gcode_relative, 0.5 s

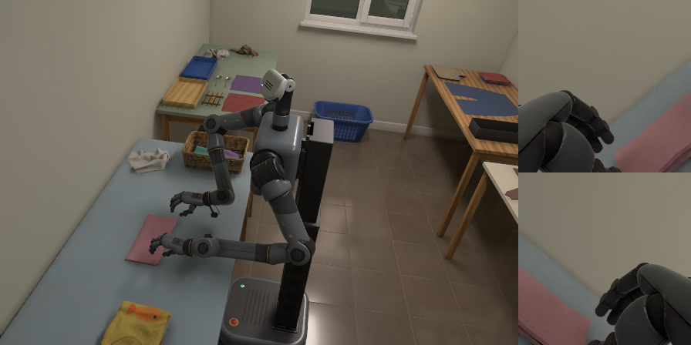R 445 55 871, 59 5 -81, 80 9 59, 28, tips 17 25 123, 25 68 125, 6 69 124, -15 69 121. L 437 296 871, 58 -6 -81, -81 9 -58, 28, tips 17 -25 124, 25 -68 125, 6 -69 125, -15 -69 121. Base. Camera -18 1423 2098, 7 -82 -57, -98 -15 9

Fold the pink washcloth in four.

T1 G91 G1 X0.7 Y-2.3 Z27.2 A-0.1 B5.2 C7.0 S28.1
T2 G91 G1 X-0.8 Y2.3 Z26.2 A0.4 B4.7 C-7.3 S27.9
